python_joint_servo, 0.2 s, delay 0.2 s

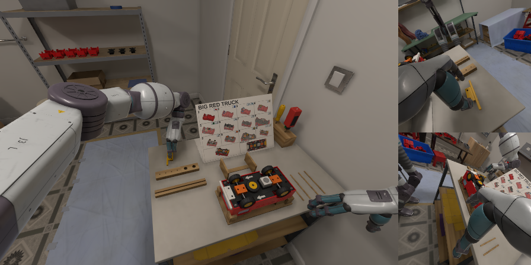R joints 113 102 -112 122 113 -52 -66, 406 -452 117, 0 0 -100, 34 94 0, 119, tips 18 -19 150, 31 140 150, 6 144 153. L joints 107 16 -115 51 121 -103 -136, 752 161 65, -6 20 -98, 99 14 -3, 42, tips 22 -15 153, 21 -100 155, 9 -54 93. Torso joints 491. Base. Camera 194 2 665, 75 2 -66, 2 -100 0
right.servo_j([1.966, 1.788, -1.963, 2.125, 1.979, -0.901, -1.157])
right.gripper.move(0.119)
right.move_thumb(0.018, -0.019, 0.150)
right.move_index(0.031, 0.140, 0.150)
right.move_middle(0.006, 0.144, 0.153)
left.servo_j([1.862, 0.271, -2.016, 0.886, 2.118, -1.799, -2.381])
left.gripper.move(0.042)
left.move_thumb(0.022, -0.015, 0.153)
left.move_index(0.021, -0.100, 0.155)
left.move_middle(0.009, -0.054, 0.093)
torso.move(0.491)
base.move(0.000, 0.000, 0.000)

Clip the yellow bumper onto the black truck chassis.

right.servo_j([1.967, 1.789, -1.962, 2.125, 1.980, -0.902, -1.157])
right.move_index(0.031, 0.141, 0.149)
left.servo_j([1.840, 0.258, -2.023, 0.865, 2.101, -1.780, -2.392])
left.move_thumb(0.022, -0.016, 0.153)
left.move_index(0.021, -0.101, 0.155)
